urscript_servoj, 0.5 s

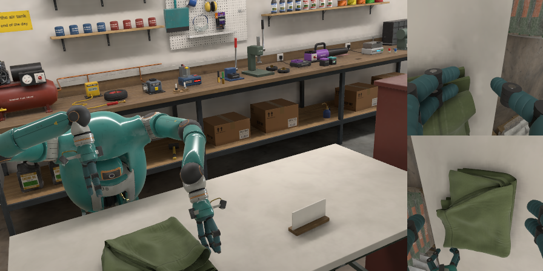R joints 128 58 -69 90 92 -97 -119, 582 -118 271, 35 0 -94, -94 -1 -35, 118, tips 0 -68 145, 12 67 147, -12 67 147. L joints 121 40 -102 46 -84 51 36, 800 163 89, 54 -1 -84, 84 0 54, 36, tips 0 27 145, 12 -25 146, -12 -27 147. Torso joints 395. Base. Camera 1666 -223 781, -86 38 -33, 43 90 -8
servoj([2.2399, 1.0120, -1.1974, 1.5738, 1.5983, -1.6881, -2.0785]) # right
rq_move(16) # right
set_thumb([0.000, -0.068, 0.145]) # right
set_index([0.012, 0.067, 0.147]) # right
set_middle([-0.012, 0.067, 0.147]) # right
servoj([2.1123, 0.6950, -1.7874, 0.8091, -1.4610, 0.8978, 0.6338]) # left
rq_move(182) # left
set_thumb([0.000, 0.027, 0.145]) # left
set_index([0.012, -0.025, 0.146]) # left
set_middle([-0.012, -0.027, 0.147]) # left
set_torso([0.395])
set_base([0.000, 0.000, 0.0000])

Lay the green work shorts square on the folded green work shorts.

servoj([2.1668, 0.7111, -1.7774, 0.8662, -1.4754, 0.9092, 0.6319]) # left
set_index([0.012, -0.026, 0.146]) # left
set_middle([-0.012, -0.027, 0.146]) # left
set_base([0.000, 0.000, 0.0002])
